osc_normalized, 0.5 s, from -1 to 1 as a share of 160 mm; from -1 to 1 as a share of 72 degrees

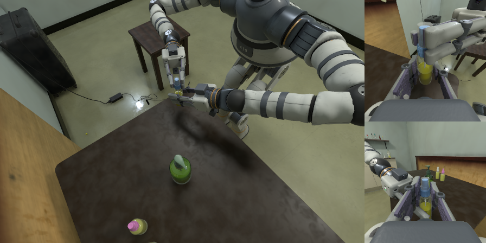R 445 25 157, 50 87 0, 87 -50 -2, 22. L 450 28 94, 39 -84 -38, -91 -42 0, 31. Camera 668 406 632, -26 -44 -86, -81 59 -5

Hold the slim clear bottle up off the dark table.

[-0.004, 0.009, 0.003, 0.001, 0.000, -0.120, 0.77, 0.004, 0.002, 0.002, -0.001, 0.000, 0.118, 0.67]
